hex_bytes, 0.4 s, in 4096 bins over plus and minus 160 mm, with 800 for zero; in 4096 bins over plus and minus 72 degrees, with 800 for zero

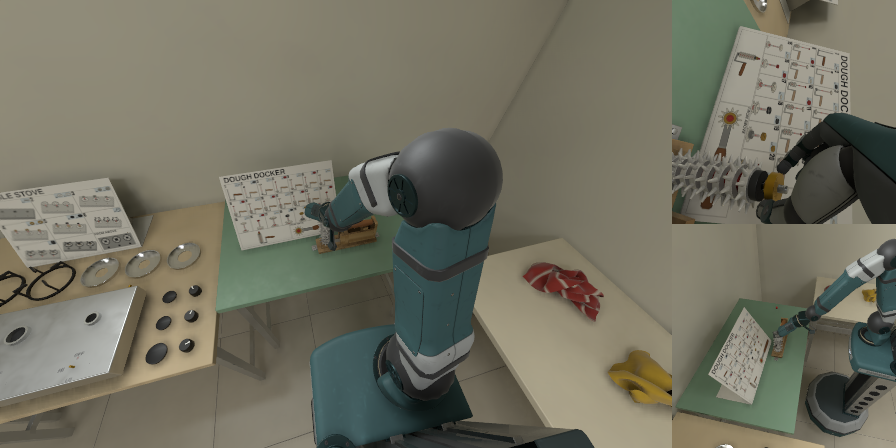R -44 589 532, 26 77 57, -90 -1 43, 20, tips 15 22 124, 15 71 126, 7 44 74. Base. Head -10 50. Camera 778, 0 77 64, 100 0 0

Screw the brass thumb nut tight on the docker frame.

8067FB8057F87E87F3D937FA7D78018017B5801800800800800800800800800
